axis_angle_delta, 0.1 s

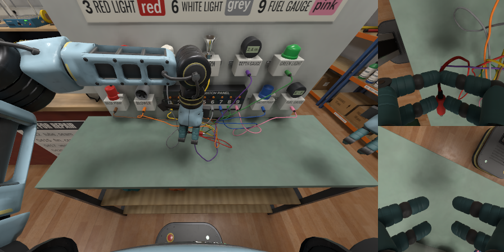R 344 -511 166, -1 0 -100, -43 90 1, 26, tips 19 -21 109, 19 21 109, -19 21 109, -19 -20 109. L 390 -9 170, 0 0 -100, 98 -18 0, 0, tips 19 4 109, 19 -7 109, -19 -11 108, -19 11 108. Base. Head 0 48. Camera 132 -3 502, 67 0 -74, 0 -100 0

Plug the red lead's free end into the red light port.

right position: 0.0 0.0 0.0; gripper: 2.5; thumb: 0.0 0.0 0.0; index: 0.0 0.0 0.0; middle: 0.0 0.0 0.1; ring: 0.0 0.0 0.0
left position: -0.3 0.3 1.1; rotation: 0.02 0.00 1.00 34.0; gripper: 0.0; thumb: 0.0 -0.8 -0.6; index: 0.0 1.2 -1.1; middle: 0.0 1.1 -0.8; ring: 0.0 -1.0 -0.7
base: 0.0 0.0 0.0
head: -0.1 -0.1
